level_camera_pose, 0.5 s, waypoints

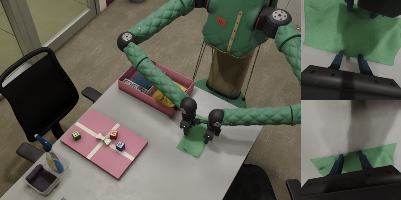R 221 1550 997, 8 100 -4, 46 0 89, 44. L 326 1549 943, -8 100 4, 45 0 89, 45. Base. Camera 2324, 1 79 61, 100 -1 0
R555888499508600496546500589044 L582887486492600504545500589045 B500500500

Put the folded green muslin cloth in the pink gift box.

R555889500507600496547500588045 L582889486
